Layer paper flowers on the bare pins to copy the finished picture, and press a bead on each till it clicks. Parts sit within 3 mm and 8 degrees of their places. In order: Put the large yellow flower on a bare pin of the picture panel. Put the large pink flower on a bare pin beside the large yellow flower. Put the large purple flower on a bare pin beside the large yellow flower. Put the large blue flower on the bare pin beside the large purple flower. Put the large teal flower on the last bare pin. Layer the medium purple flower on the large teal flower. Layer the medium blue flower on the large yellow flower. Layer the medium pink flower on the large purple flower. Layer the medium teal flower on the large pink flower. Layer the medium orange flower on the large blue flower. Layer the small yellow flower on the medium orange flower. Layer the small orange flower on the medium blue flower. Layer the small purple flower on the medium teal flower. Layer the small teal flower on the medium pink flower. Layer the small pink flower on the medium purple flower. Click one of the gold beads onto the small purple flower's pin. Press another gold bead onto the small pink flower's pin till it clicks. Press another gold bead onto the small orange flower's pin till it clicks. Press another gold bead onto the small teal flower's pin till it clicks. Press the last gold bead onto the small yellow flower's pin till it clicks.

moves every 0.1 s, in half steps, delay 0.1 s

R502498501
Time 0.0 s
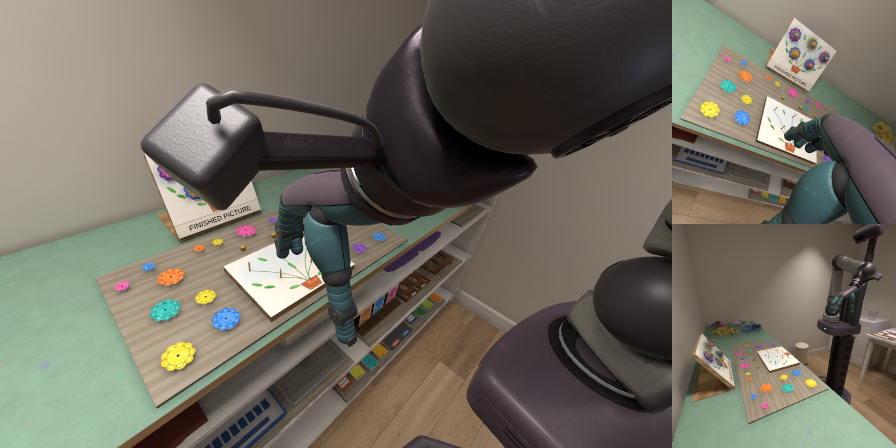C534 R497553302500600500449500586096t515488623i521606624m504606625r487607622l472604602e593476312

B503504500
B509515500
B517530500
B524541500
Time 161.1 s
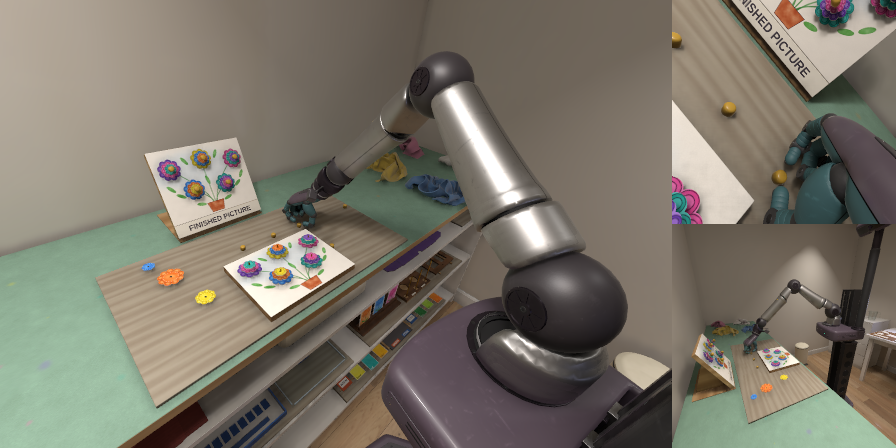C534 R481635444500600500410500544013t517527606i517566607m506543574r490540566l479539559e543521383

hold
R501498498
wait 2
Rt501505500i501495500
hold
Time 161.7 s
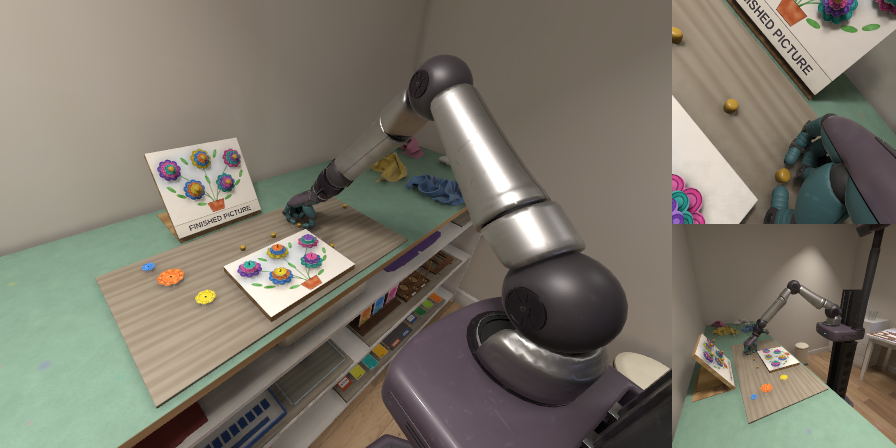C534 R481636444500600500410500544013t517527606i517566608m506543574r490540566l479539559e543522384

Ri500495500
Rt500502500i500495500
Ri501495500
Rt500502500i501494500
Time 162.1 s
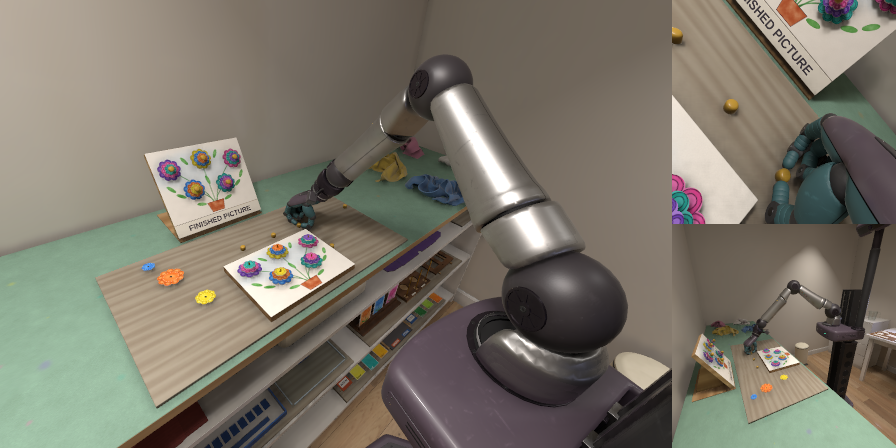C534 R481636444500600500410500544005t518532607i518561608m506543574r490540566l479539559e543522384

Rt500503500i501494500
Rt500502498i500497498m500500499
Rt501505496i501495495m500500497r500500497l500500498
Rt501509495i501492494l501500497
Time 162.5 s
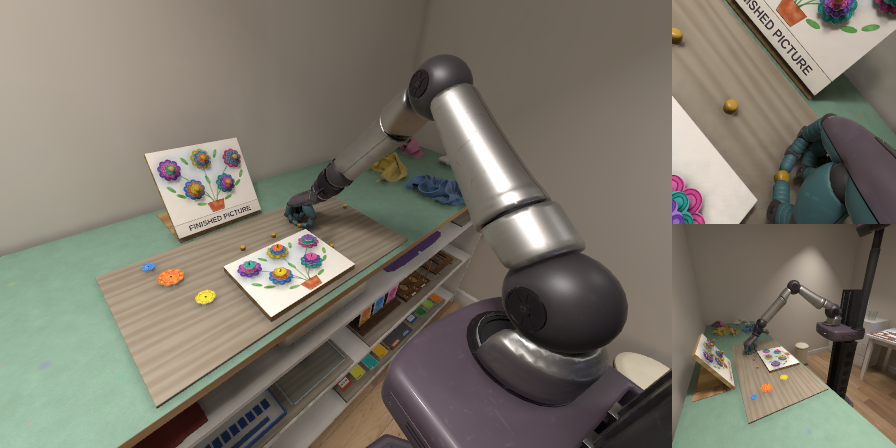C534 R481636444500600500410500544002t517533607i519556609m506544574r490540566l479539559e543522384

Rt501508496m500500497r500500497
Rt500509496i502490495m500500497r500500497l501501498
Rm500500497r500500497l501500498
Rm500500497l500500498
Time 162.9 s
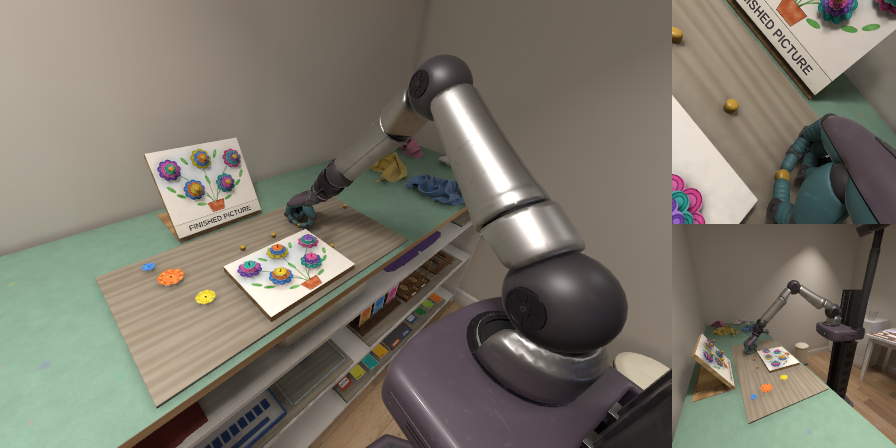C534 R481636444500600500410500544001t518534606i518557608m507544570r490540561l479540556e543522384

Rm500500497r500500497l500500498
hold
R503496499i502490494m500500497r500501497l500501498
R503492499
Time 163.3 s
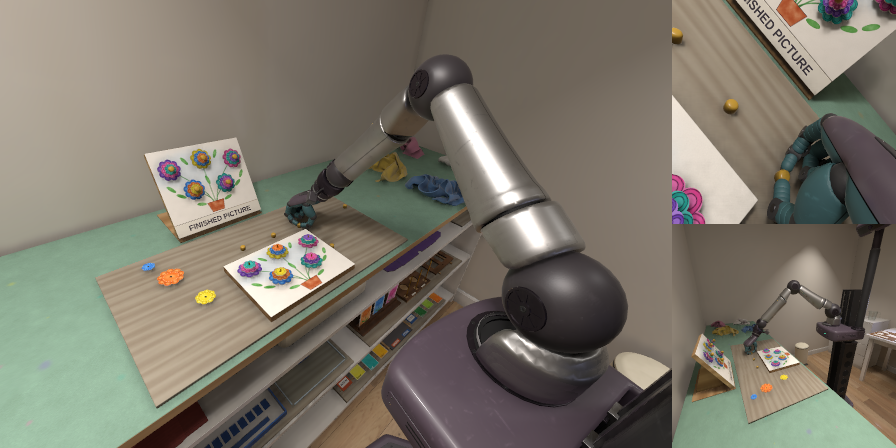C534 R481636444500600500410500544001t518534606i518557608m507544567r491540559l479540554e543522384

R503484499m500500497l500501498
R501472498m500501498r499501499
R505456489
R509438475500502500500
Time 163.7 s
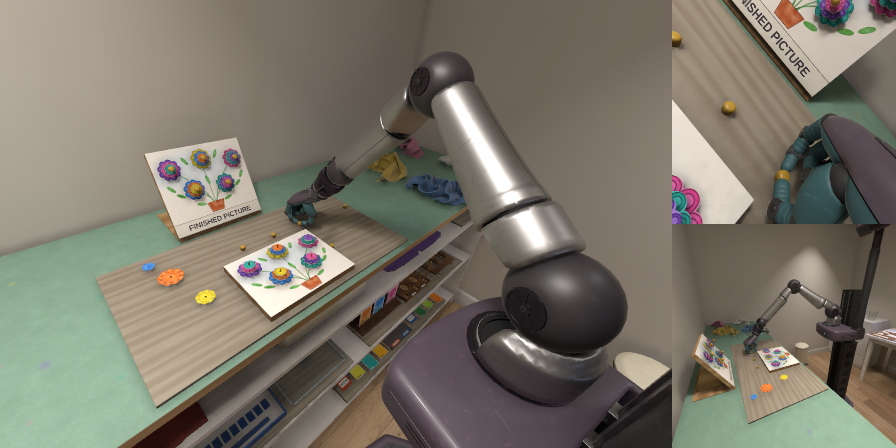C534 R482634444500600500410500544001t518534606i518557608m507544564r490541557l478541551e543520383

R518426453500504500500r500502499l500501500e517430455
R527424427500508500500e529416443
R534436406500510500500e541418441
R537458396500510500500
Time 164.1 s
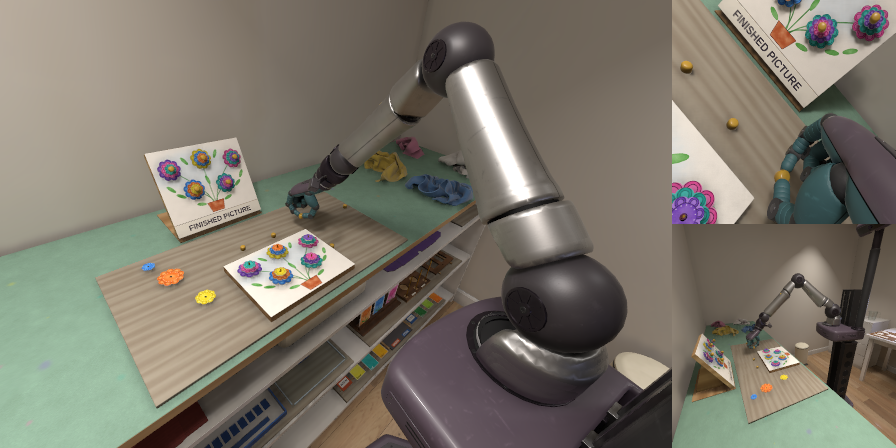C534 R484621435500600500412500547002t518534606i518557608m507545563r490543556l478542551e547505373

R533480405498508499500
R527498427498506499500
R518506453
R510512476
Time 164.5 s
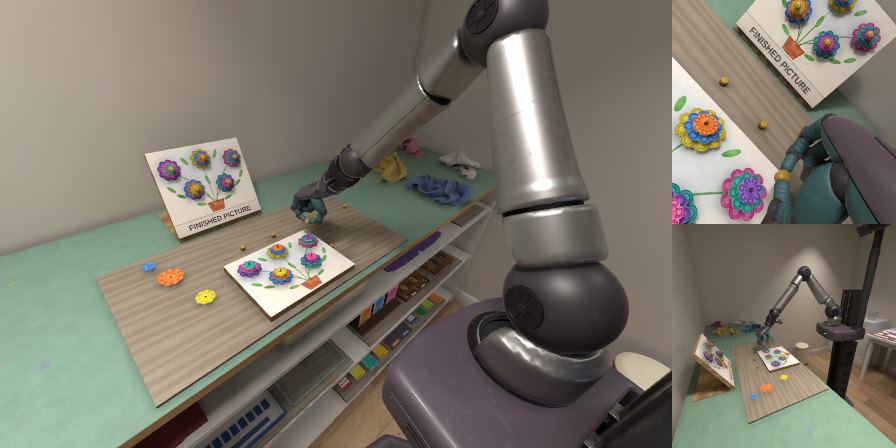C534 R489618420500600500414500551002t518534606i518557608m507545563r490543556l478542551e555498368

R504512491
hold
R501504498
hold
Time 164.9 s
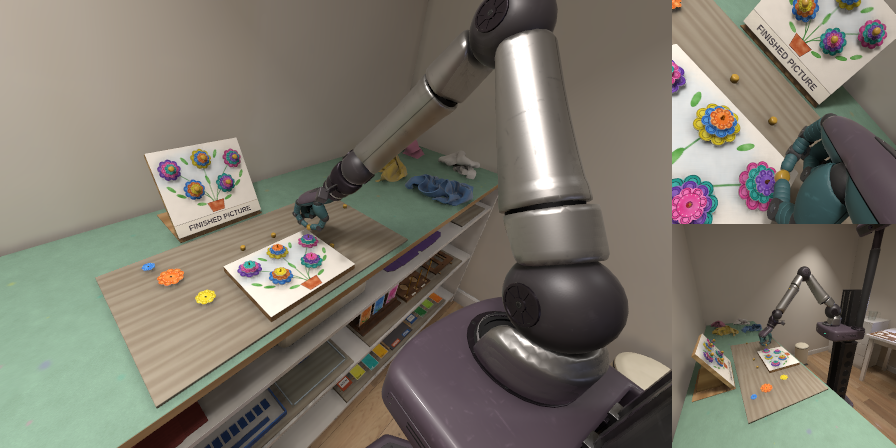C534 R490620418500600500414500552002t518534606i518557608m507545563r490543556l478542551e556499369

hold
R500514500t501514493i503485490r500500501
R500526500t503521487i505479484
R500528500
R501520498t503522486i505478483
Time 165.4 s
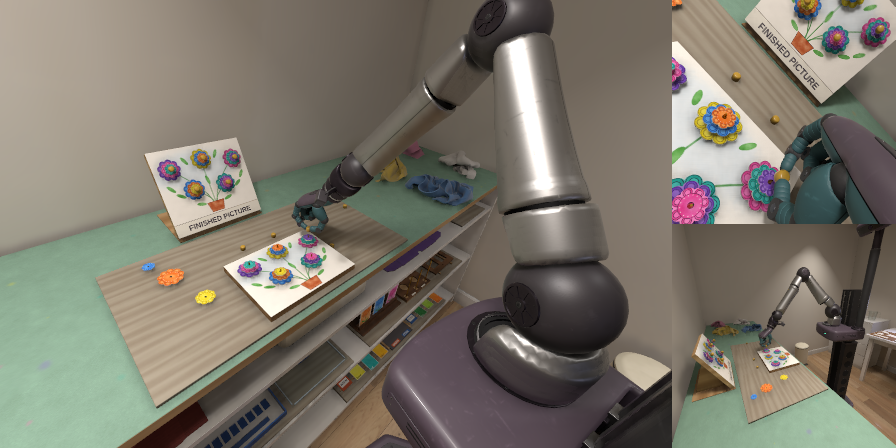C534 R490623418500600500414500552002t518534606i519557608m507545563r490543556l478542551e557502373

R501512498r500500499
R501510498t502523486
R501508498
R503506499
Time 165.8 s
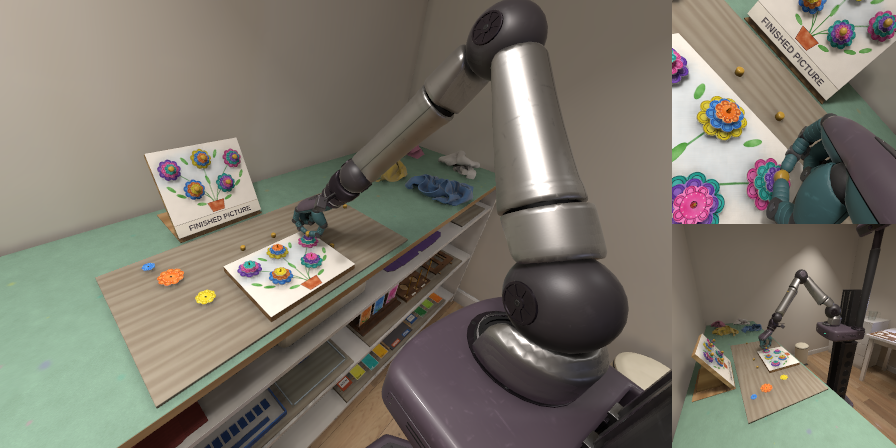C534 R490625418500600500414500552002t518534607i518557609m507545563r490543556l478542551e558504375

hold
hold
hold
R501506498
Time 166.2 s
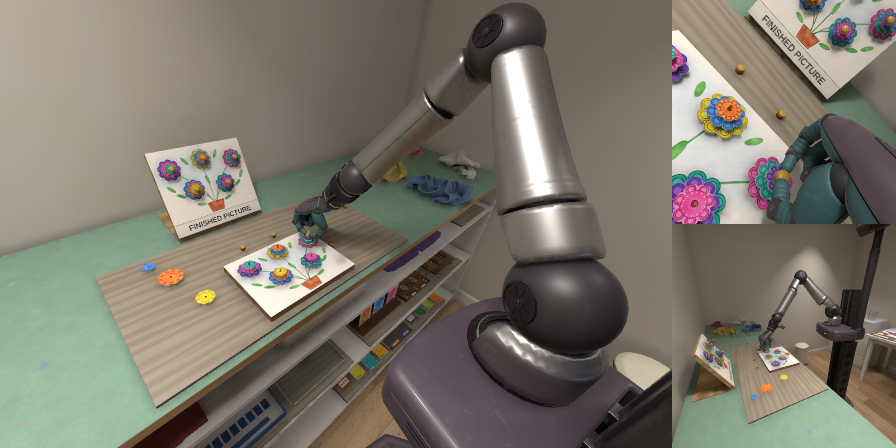C534 R490626418500600500414500552002t518534607i518557609m507545563r490543556l478542551e559504375

R501514498
R501522498
R501528498
hold
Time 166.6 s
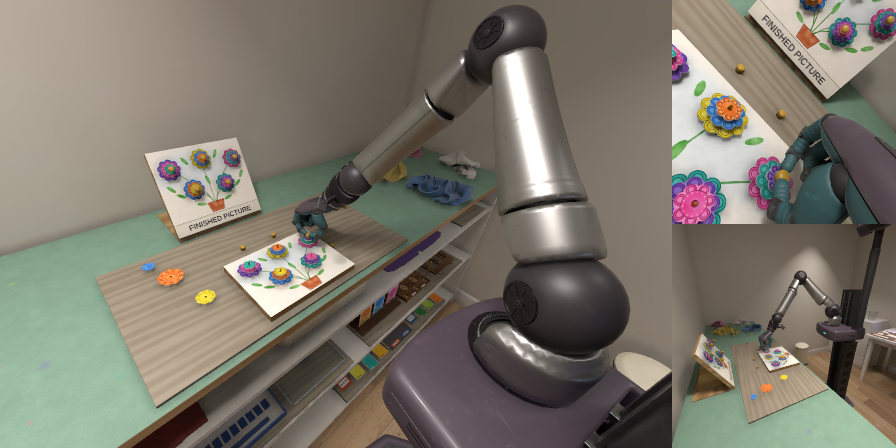C534 R490627418500600500414500552002t518534606i518557608m507545563r490543556l478542551e559505376

hold
R501514498i505478485
R501504498
R501496498
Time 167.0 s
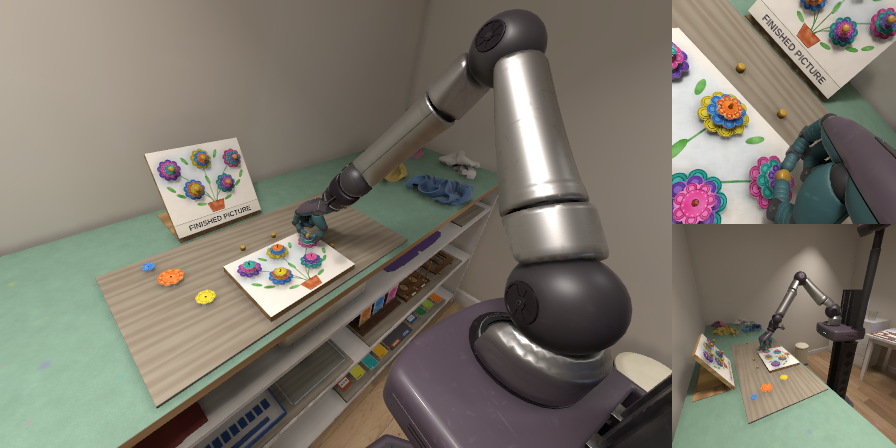C534 R490627419500600500414500551002t518533606i519557607m507545563r490543556l478542551e559506376

R501492498
R501492498
hold
Rt503524484
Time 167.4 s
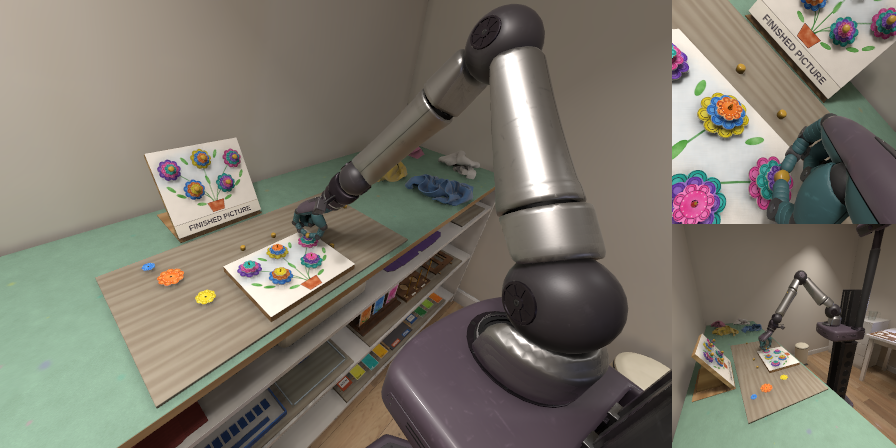C534 R490627419500600500414500551002t518534607i518556609m507545563r490543556l478542551e558505375

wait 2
R503498499t502518488i504483488
R503500499t500507497i501493497
Rt500499500i500501500
R503496499t500496500i500503500
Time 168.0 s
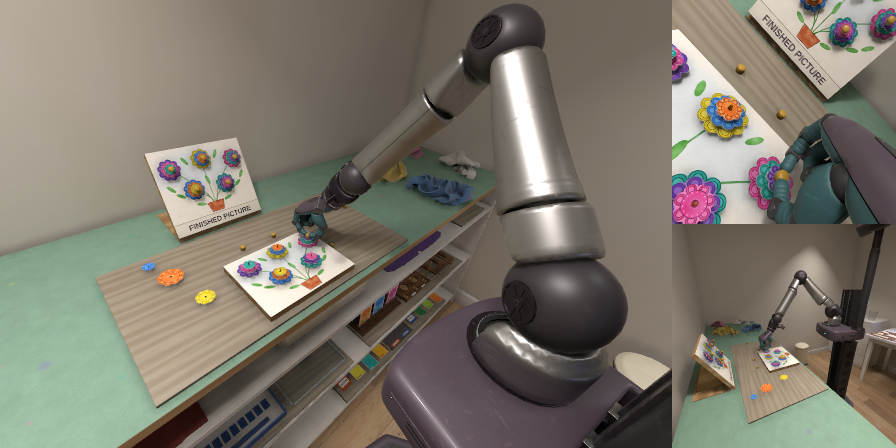C534 R490626418500600500414500551002t518534607i518556609m507545563r490543556l478542551e559505375

R503488499t500494500i500505499
R503478499500502500500t499490501i499511499m500499505r500498504l501498503
R512472498500504500500t499496499i499508499m500500506r500499504l500499503
R522474501500508500500t499500499m500500506r500498507l501498505
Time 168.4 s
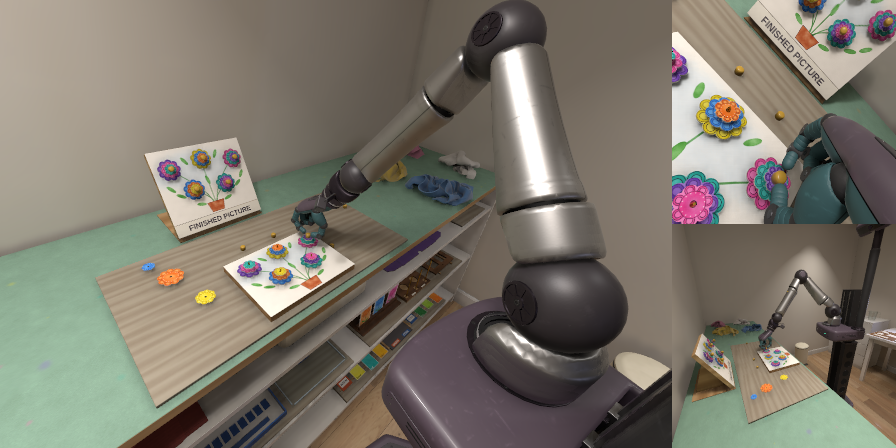C534 R490624419500600500415500552014t518525608i518565608m507544566r490542558l478541553e557502373

R542482503500516500500m500500506l500499503
R562490507500526500500i500499500m500499505r500500503
R575496509500532500500r500500502l500500502
R575500509500532500500r500500502e572502505
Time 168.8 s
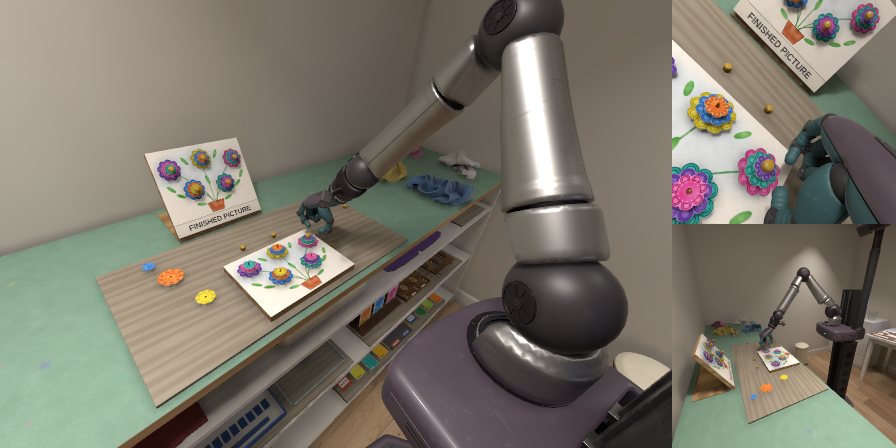C534 R497621419500600500421500561013t517527607i517567608m507543573r490541563l478540556e564499371

R560508507500524500500e561510511
R541516505500516500500r500500502l500500501e547518518
R521522502l500500501e533524523
R509524500500504500500m500500501e525528524
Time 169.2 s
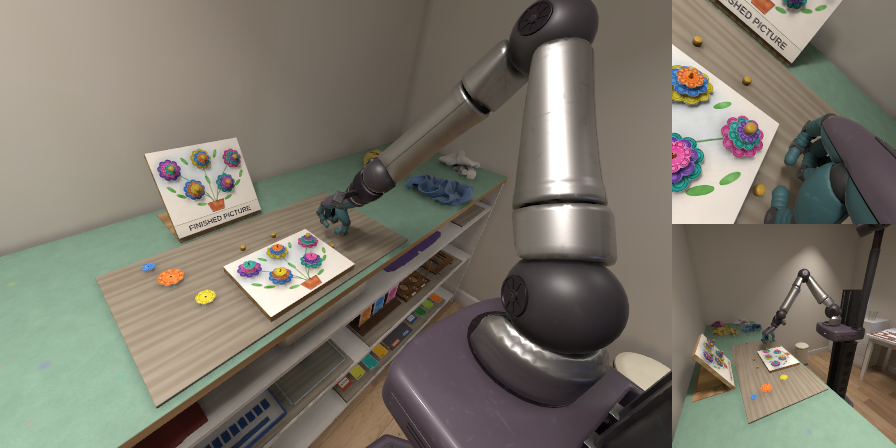C534 R506622421500600500430500571012t517527607i517566608m507543574r490541565l478540558e572501372

R504520500e515522520
R501512498l501499501e510514513
Re504506506
hold
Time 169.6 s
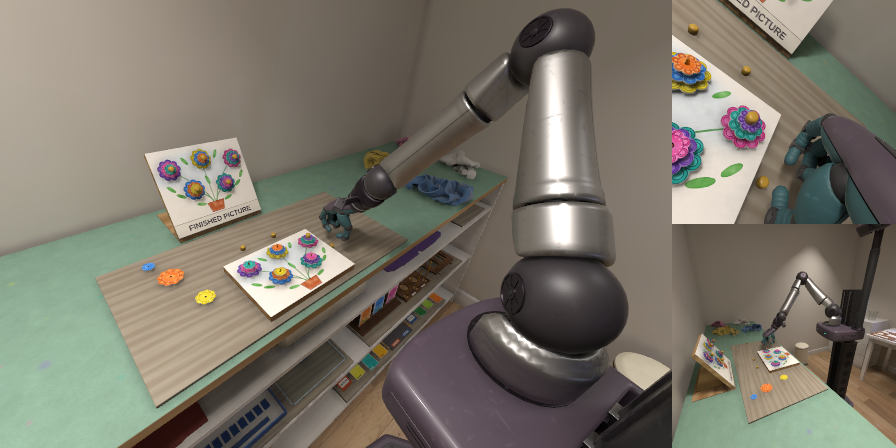C534 R508626421500600500431500572012t517527606i517566608m507543574r490541566l479539559e576505376

hold
R502512496
R500524496
R500534496
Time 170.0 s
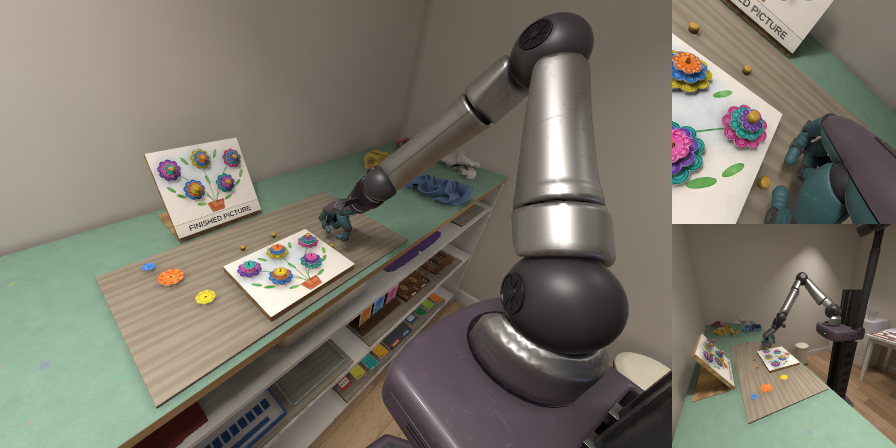C534 R507628421500600500431500572012t517527606i517566608m507543574r490541566l479539560e577507378

R501534498
R501534498e517538527
R503532499e513538525
R501526498e509530519
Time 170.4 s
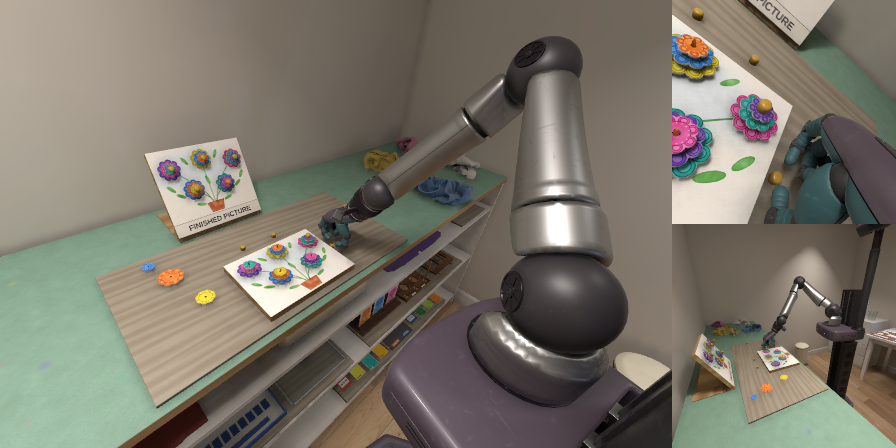C534 R507634421500600500431500572012t517527606i517566608m507543574r490541566l479539560e580512382

R501516498e507520514
R501508498e504510506
R501502498e501504503
Re500502500
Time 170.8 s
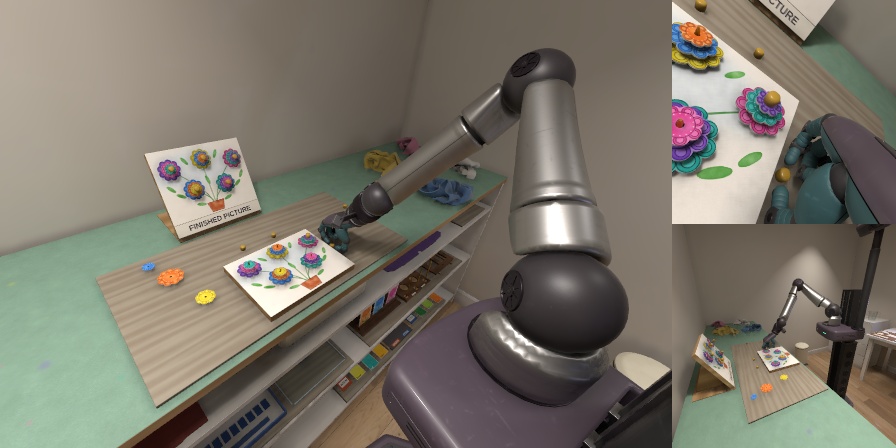C534 R507637421500600500431500572012t517527606i517566608m507543574r490541566l479539560e581516384

hold
hold
Rt501505500i501495500
hold
Ri500495500
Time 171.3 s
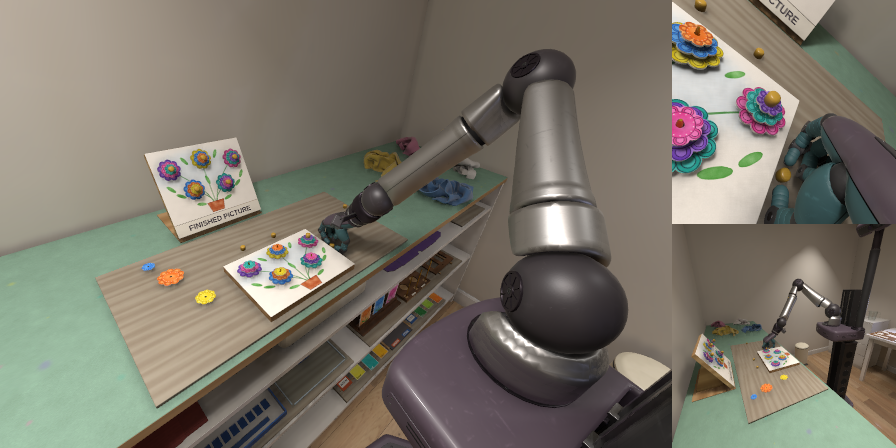C534 R507637421500600500431500572009t517529607i518564608m507543574r490541566l479539560e581516384

Rt500502500i500495500
Ri500495500
Rt500502500i501495500
Rt500499500i500499500
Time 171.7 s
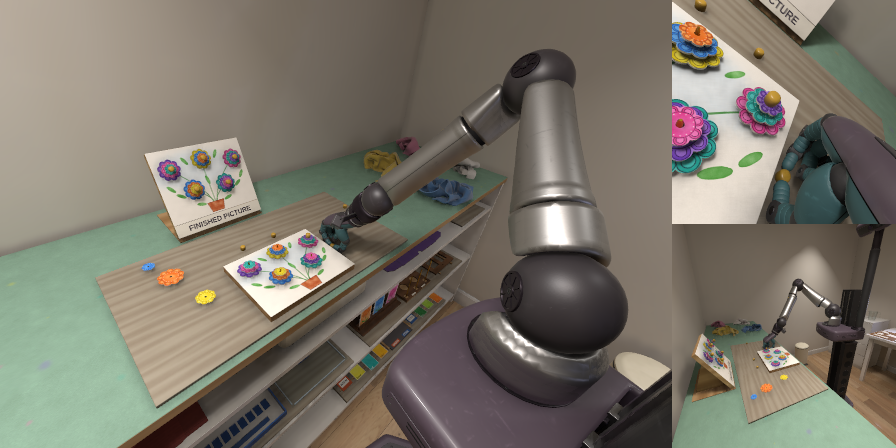C534 R507637421500600500431500572003t518532607i518558608m507543574r490541566l479539560e581516384

Rt501502498i501497498m500500499r500500499l500500499
Rt501506496i501494496m500500497r500500497l500500497
Rt501509495i502492495l501500497
Rt500507497m500500497r500500497
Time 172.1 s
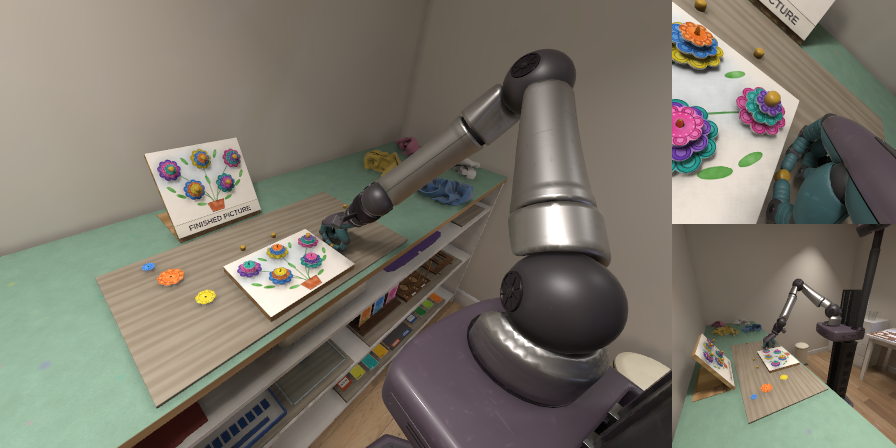C534 R507637421500600500431500572001t518534606i519557608m507543573r490541565l479539558e581516384

Rt500509496i501490495m500500497r500500497l501501497
Ri501490495m500500497
Rm500500497r500500497l500500498
Rm500500497r499500497l500500498
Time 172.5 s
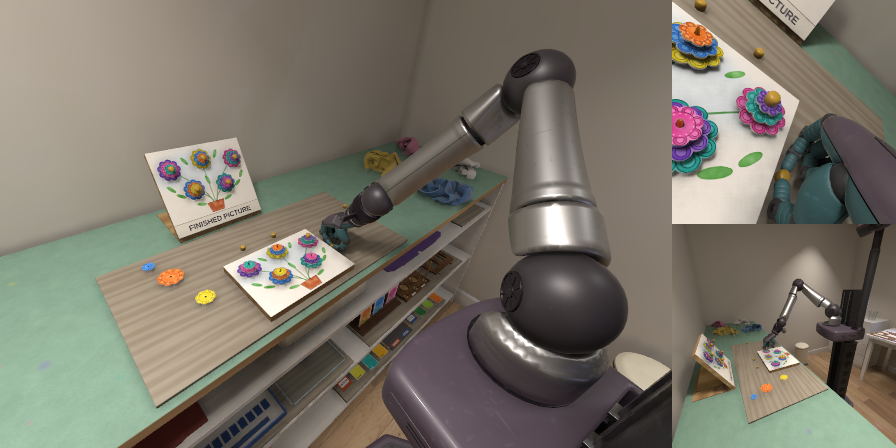C534 R507637421500600500431500572001t518534606i519557608m507543568r491540561l479540554e581516384

hold
Rm500500497r500501497l500501498
R501494498
R501488498
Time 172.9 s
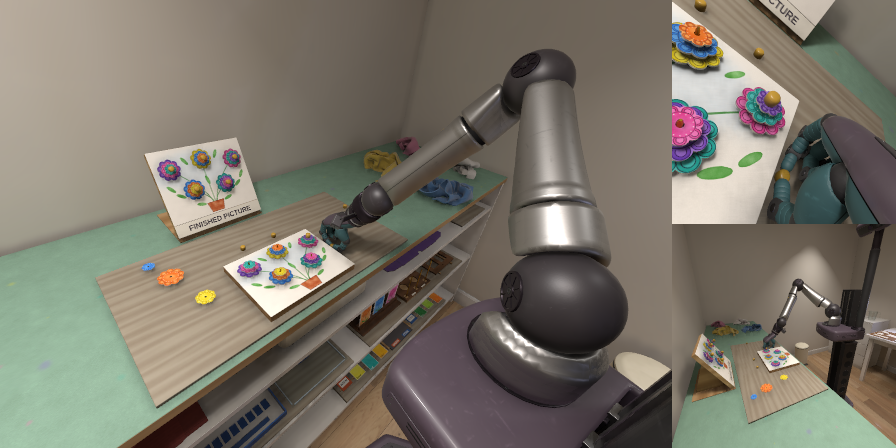C534 R507636421500600500431500572001t518534606i519557608m507543565r490541558l479540552e581516384

R501478498m500501498r499501499l500501499
R500468496
R493448486
R484432471t501508496m500501499r500501499l500501499
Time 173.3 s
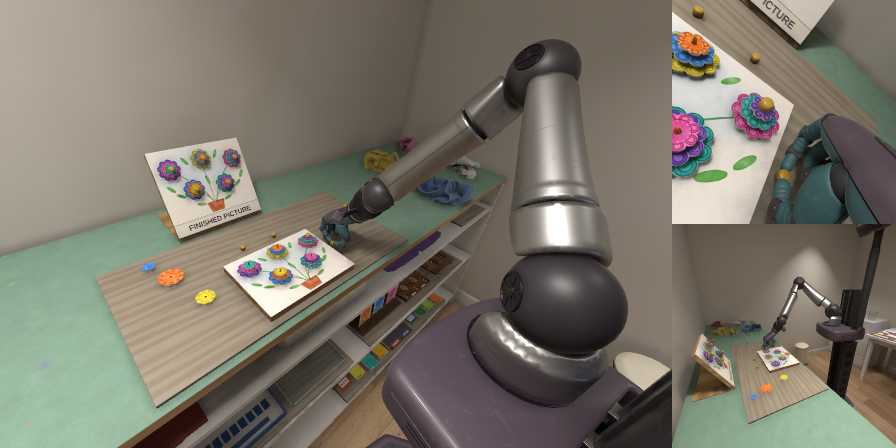C534 R507631420500600500431500572002t518534606i519557608m507544563r490542557l478541551e580511381

R468424447e454420436
R458428427e451426433
R449448412e456444446
R450468410500502500500e463466464
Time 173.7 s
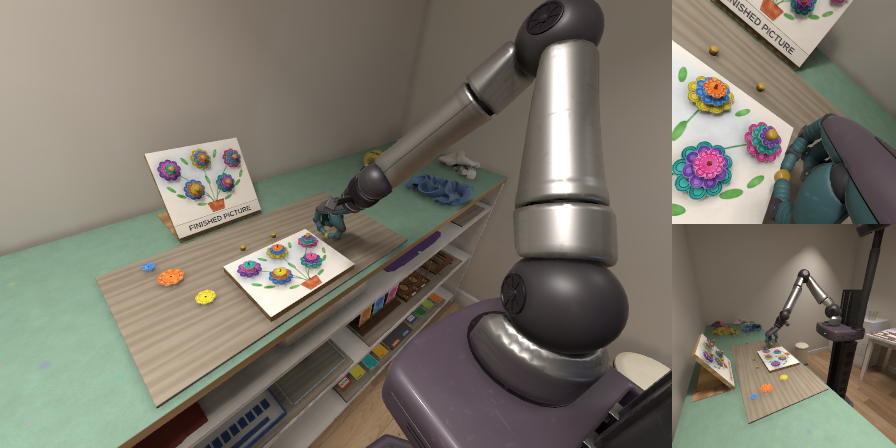C534 R500619410500600500431500572002t518534606i519557608m507545562r490543556l478542551e572498370

R458488425
R470500448
R484508471
R495512487
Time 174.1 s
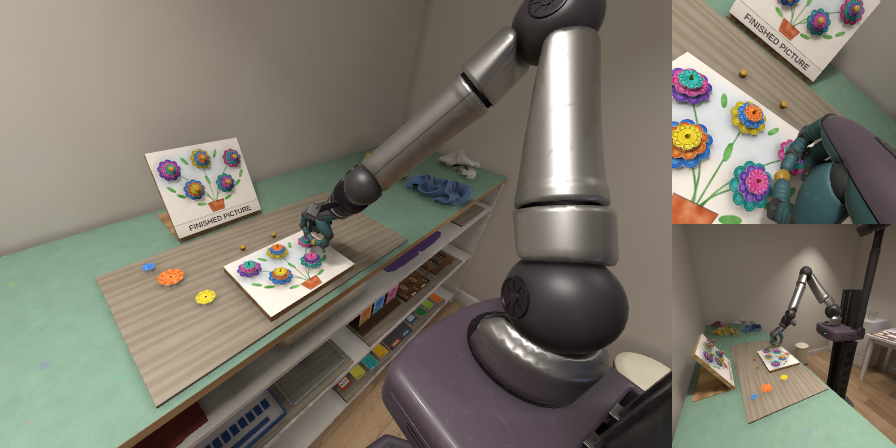C534 R494618399500600500431500573002t518534606i519557608m507545562r490543556l478542551e569497369

R501510494
R501506498
hold
hold
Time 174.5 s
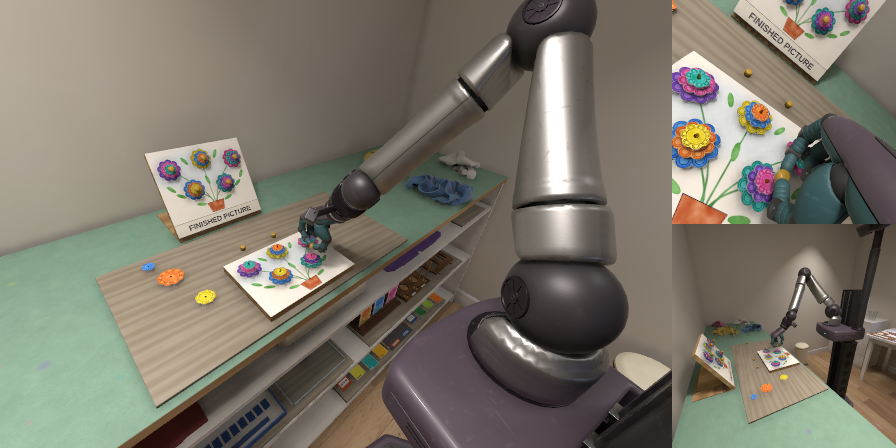C534 R494620399500600500431500573002t518534606i519557608m507545562r490543556l478542551e569499370

hold
R503514499t501511495i502488492m500500501l500500501
R500526500t502518490i504482487
R500530500t502521487i503479484
R500520500t503522486i503478483
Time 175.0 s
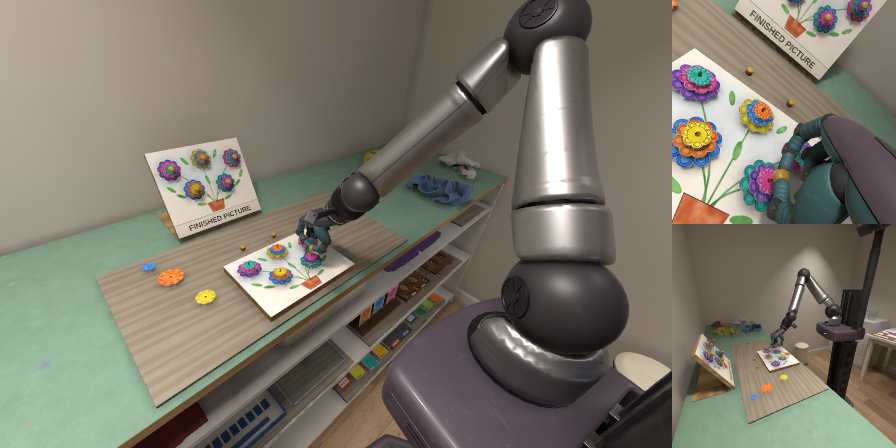C534 R494623399500600500431500573002t518534606i520557608m507545563r490543556l478542551e569502374

R503512499
R503508499t503523486i505478483m500500499l501500500
R503508499
R503506499
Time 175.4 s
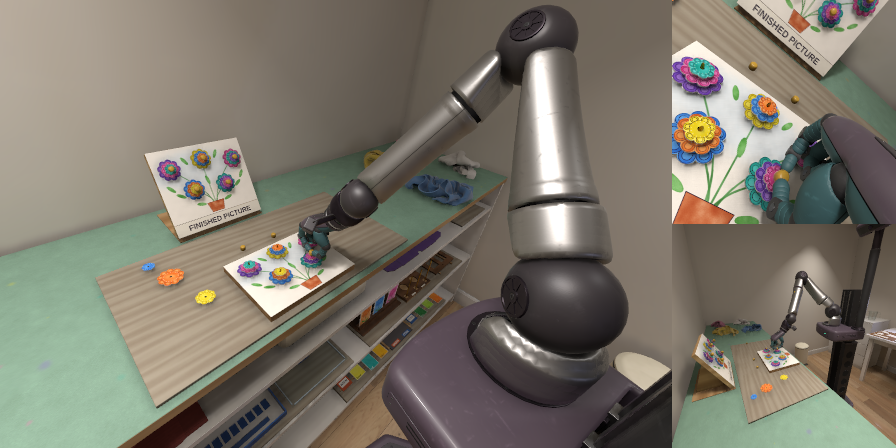C534 R494625399500600500431500573002t519534607i518557608m507545563r490543556l478542551e570504376

R501504498
hold
hold
R503506499
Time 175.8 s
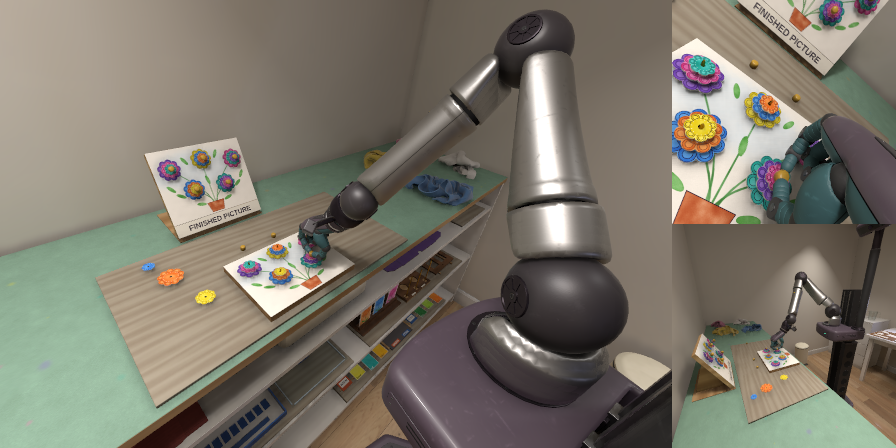C534 R494626399500600500431500573002t518534607i518557609m507545562r490543556l478542551e570505377

R503514499
R503522499
R501528498
R501526498
